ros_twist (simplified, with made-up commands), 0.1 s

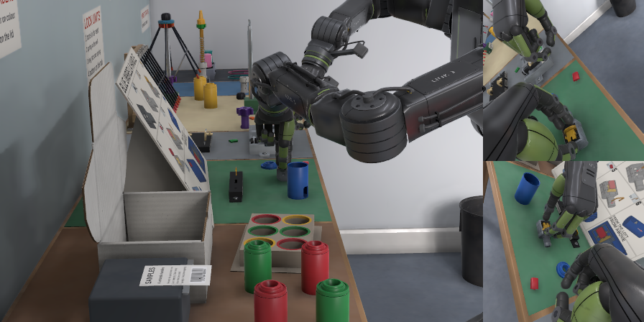R 398 -173 68, 1 1 -100, 70 71 1, 0, tips 18 37 107, 18 58 108, 7 43 74, -10 40 66, -21 39 59. L 445 -32 40, 0 -1 -100, 5 100 -1, 23, tips 14 -28 125, 23 -65 126, 6 -66 126, -10 -41 62, -22 -40 56. Base. Camera 504 1505 486, 2 -96 -28, -100 -1 -2

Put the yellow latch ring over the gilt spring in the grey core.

right_twist: {linear: {x: 0.000, y: 0.000, z: 0.000}, angular: {x: 0.00, y: 0.00, z: 0.00}}
right_gripper: {position: 0.000}
right_thumb: {thumb_x: 0.000, thumb_y: 0.000, thumb_z: 0.000}
right_index: {index_x: 0.000, index_y: 0.000, index_z: 0.000}
right_middle: {middle_x: 0.000, middle_y: 0.000, middle_z: 0.000}
right_ring: {ring_x: 0.000, ring_y: 0.000, ring_z: 0.000}
right_little: {little_x: 0.000, little_y: 0.000, little_z: 0.000}
left_twist: {linear: {x: 0.000, y: 0.003, z: -0.029}, angular: {x: 0.00, y: 0.00, z: 0.00}}
left_gripper: {position: 0.023}
left_thumb: {thumb_x: 0.000, thumb_y: 0.000, thumb_z: 0.000}
left_index: {index_x: 0.000, index_y: 0.000, index_z: 0.000}
left_middle: {middle_x: 0.000, middle_y: 0.000, middle_z: 0.000}
left_ring: {ring_x: 0.000, ring_y: 0.000, ring_z: 0.000}
left_little: {little_x: 0.000, little_y: 0.000, little_z: 0.000}
cmd_vel: {linear: {x: 0.000, y: 0.000}, angular: {z: 0.00}}
